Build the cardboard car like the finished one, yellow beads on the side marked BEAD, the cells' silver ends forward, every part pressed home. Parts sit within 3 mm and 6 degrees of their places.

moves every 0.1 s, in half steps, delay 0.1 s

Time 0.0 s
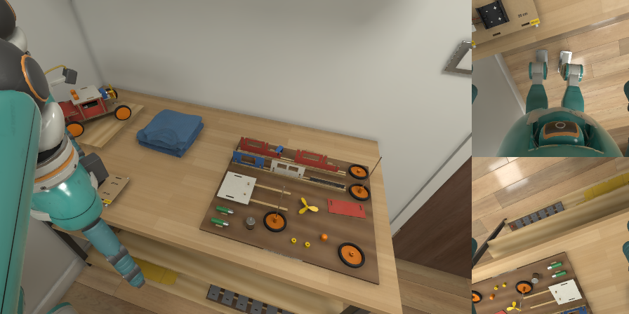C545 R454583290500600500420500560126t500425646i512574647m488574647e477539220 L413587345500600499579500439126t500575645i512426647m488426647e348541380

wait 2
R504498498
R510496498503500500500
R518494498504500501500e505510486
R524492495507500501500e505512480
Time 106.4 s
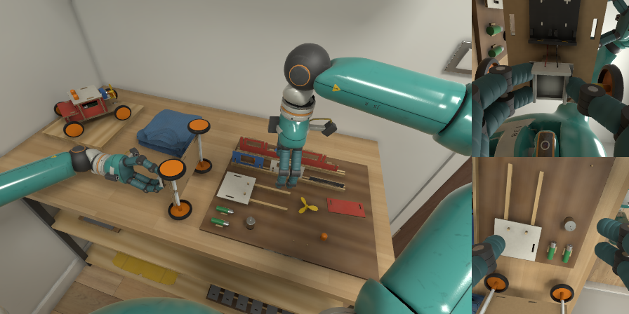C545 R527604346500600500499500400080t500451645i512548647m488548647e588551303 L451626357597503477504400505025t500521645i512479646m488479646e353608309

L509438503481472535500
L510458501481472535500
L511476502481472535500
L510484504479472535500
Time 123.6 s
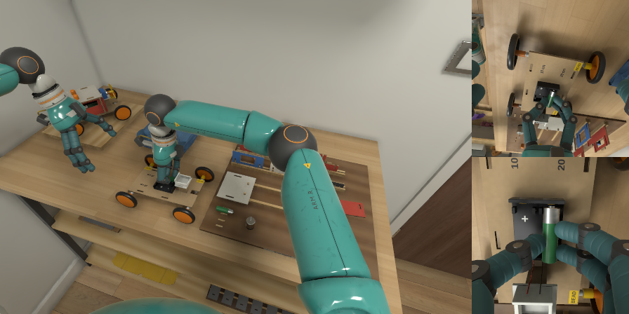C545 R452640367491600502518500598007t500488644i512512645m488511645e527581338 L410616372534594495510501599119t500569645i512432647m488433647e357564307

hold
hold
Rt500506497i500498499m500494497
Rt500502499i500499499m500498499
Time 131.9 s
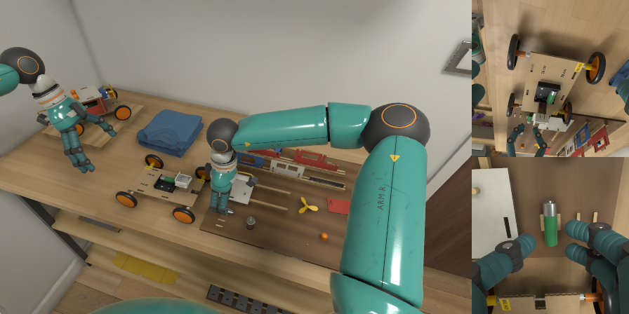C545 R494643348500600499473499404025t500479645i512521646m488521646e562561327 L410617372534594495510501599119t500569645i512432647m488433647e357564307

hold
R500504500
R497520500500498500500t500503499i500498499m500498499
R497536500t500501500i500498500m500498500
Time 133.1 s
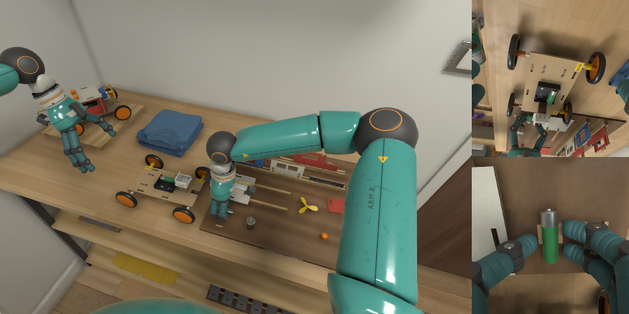C545 R493651347500600500474500404020t500481645i512518646m488518646e561565329 L410616372534594495510501599119t500569645i512432647m488433647e357564307

Rt500505500i500501500m500496500
Rt500501500i500499500m500501500
Rt500503499i500496499m500499499
Rt500504498i500495498m500498499
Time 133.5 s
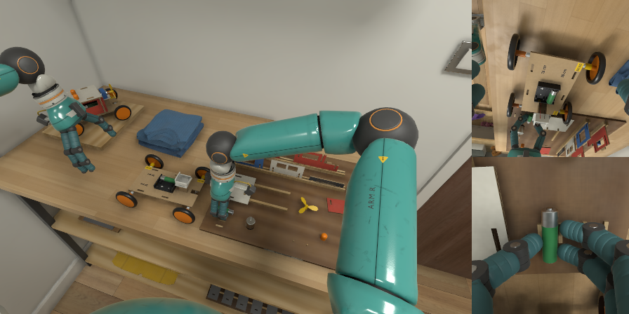C545 R493651348500600500474500404013t500485646i512516647m488514646e561565329 L410616372534594495510501599119t500569645i512432647m488433647e357564307

Rt500505498i500494498m500496499
Ri500496499
hold
hold
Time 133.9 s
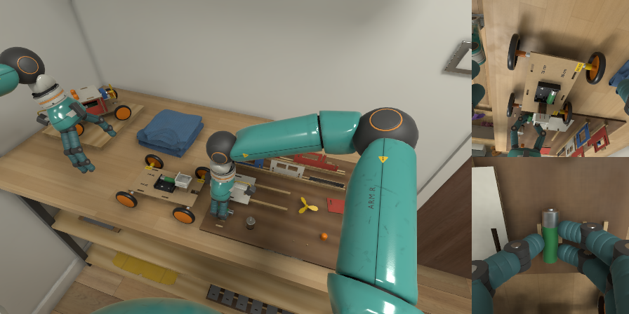C545 R493651347500600500474500404010t500486645i512514646m488513646e561565329 L410616372534594495510501599119t500569645i512432647m488433647e357564307

R501474501
R501446501
R499418501500498500500t500504499m500497499
R497404500499494499500t500505498i500496499m500496498e503454479
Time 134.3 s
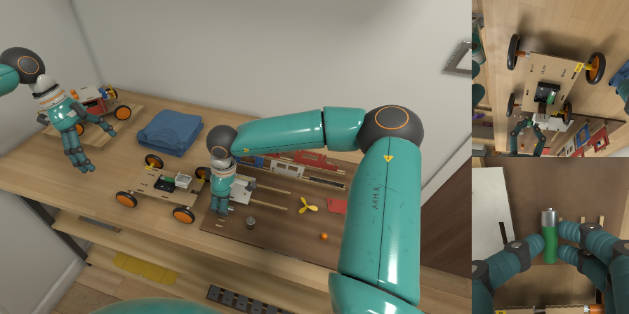C545 R493645348500600500474500404010t500486645i512513646m488513646e562562328 L410616372534594495510501599119t500569645i512432647m488433647e357564307

R489398503500480497500t500506498i500495499m500495498e489454482
R479406505498462496500t500507497m500494498e478464491
R475432507498450493500t500508497i500494498
R472458510497444492500i500493498m500493498
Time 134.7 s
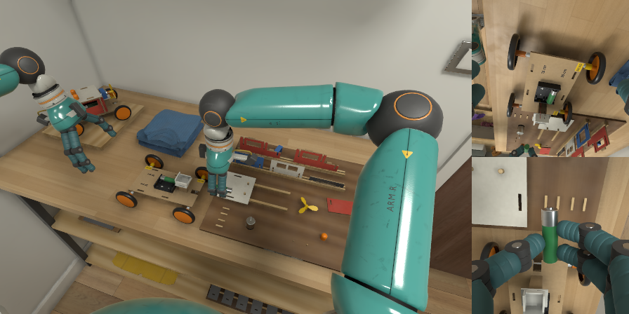C545 R491624349502600500489500401009t500487645i512513646m488512646e560554324 L410616372534594495510501599119t500569645i512432647m488433647e357564307

R469478510497442492500t500509497
R469486510498440493500i500493497
R471492508498440493500
R471496508498440493500t500509496i500493497m500492497
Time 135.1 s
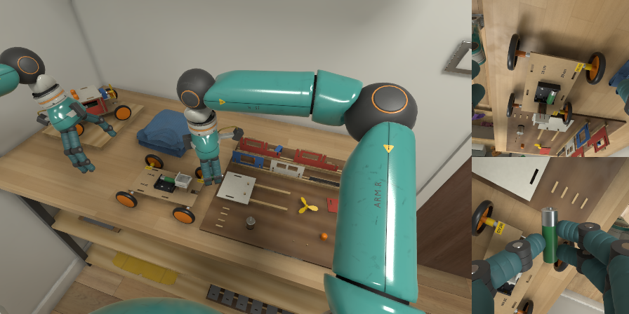C545 R485618351507600500531497405008t500487645i512513646m488512646e551553327 L410616372534594495510501599119t500569645i512432647m488433647e357564307

R471500508498442493500
R471502508500442492500e462506508
R471502508500440492500e459502506
R472500510498440493500e462504506
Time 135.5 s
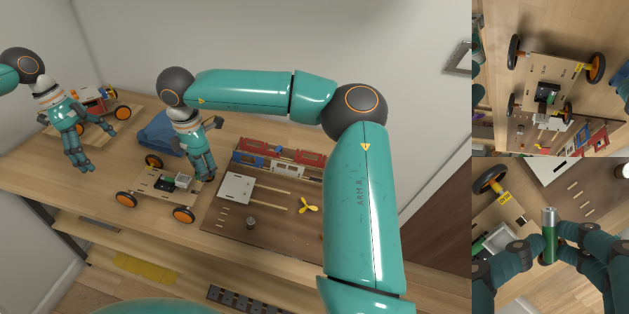C545 R478617353512599503569494428008t500487645i512512646m488512646e543555330 L410616372534594495510501599119t500569645i512432647m488433647e357564307

R472500510497442492500
R471500508498440493500
R471500508498440493500
R471500508498442493500
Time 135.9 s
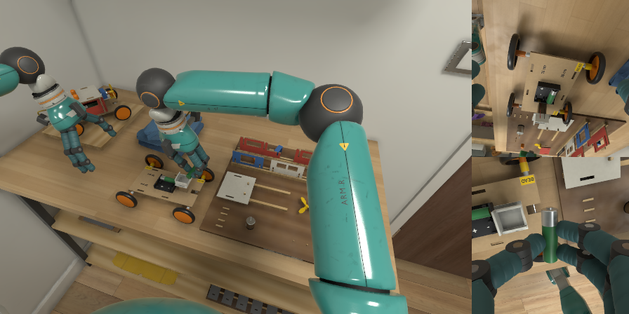C545 R472617355516598508593488465008t500487645i512512646m488512646e535556331 L410616372534594495510501599119t500569645i512432647m488433647e357564307

R471500508498442493500
R471500508498440493500
R473500508498440493500
R472500510498440493500
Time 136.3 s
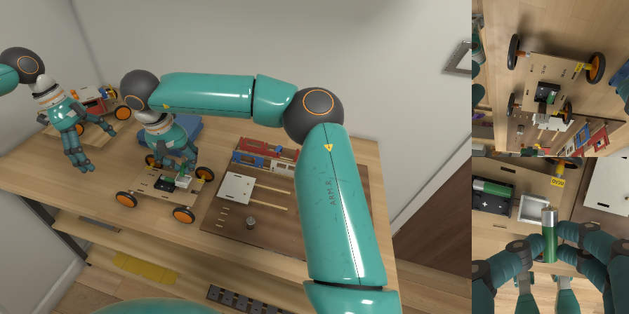C545 R466617357516598513598483508008t500487645i512512646m488512646e529558332 L410616372534594495510501599119t500569645i512432647m488433647e357564307

R471500508497440492500
R471500508497442492500e476498497
R473502508498442493500e482502499
R473502508498440493500e483506501
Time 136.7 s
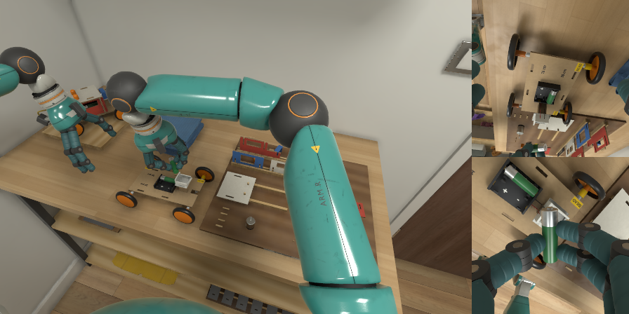C545 R459617359515597518584478550008t500487645i512512646m488512646e524559332 L410616372534594495510501599119t500569645i512432647m488433647e357564307

R471508508498440493500
R471512508498440493500
R473526508498440493500
R475544509498444493500
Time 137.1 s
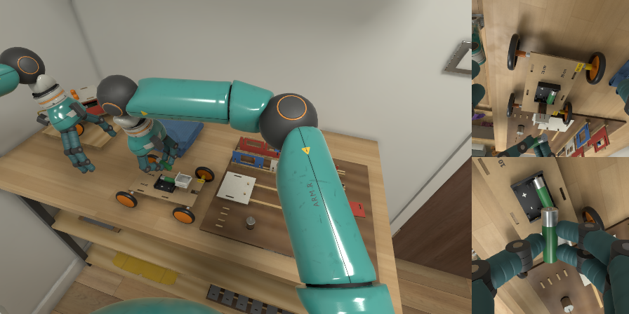C545 R453619360511597523552475582008t500487645i512512646m488512646e520562332 L410616372534594495510501599119t500569645i512432647m488433647e357564307

R483578506498462496500
R492600503500482497500
R497570500
R500524500
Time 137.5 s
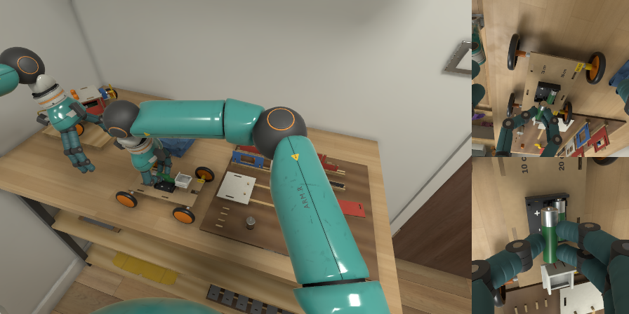C545 R449634362507597524525475593008t500487645i512512646m488512646e519570334 L410616372534594495510501599119t500569645i512432647m488433647e357564307

hold
hold
R506506497502496510500
R511512494502492515500
